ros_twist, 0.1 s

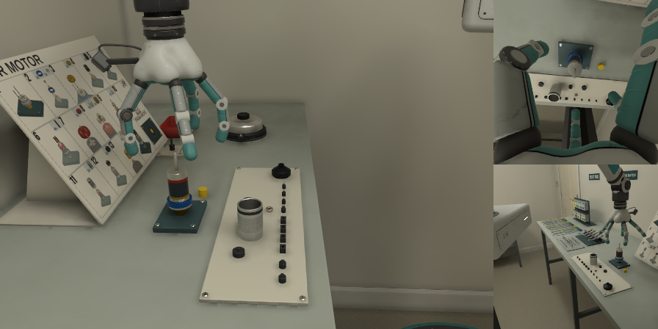R 544 376 999, 0 -1 -100, -45 -89 1, 125, tips 0 -72 147, 112 -37 129, 41 56 147, -41 56 147, -110 -36 132. Camera 161 889 1212, 42 -82 -39, -90 -44 -3

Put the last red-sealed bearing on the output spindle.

twist: {linear: {x: -0.031, y: -0.009, z: -0.014}, angular: {x: -0.01, y: 0.01, z: 0.05}}
gripper: {position: 0.108}
thumb: {thumb_x: 0.000, thumb_y: 0.028, thumb_z: 0.000}
index: {index_x: 0.000, index_y: 0.000, index_z: 0.000}
middle: {middle_x: -0.020, middle_y: -0.028, middle_z: 0.000}
ring: {ring_x: 0.021, ring_y: -0.029, ring_z: 0.000}
little: {little_x: 0.000, little_y: 0.000, little_z: 0.000}
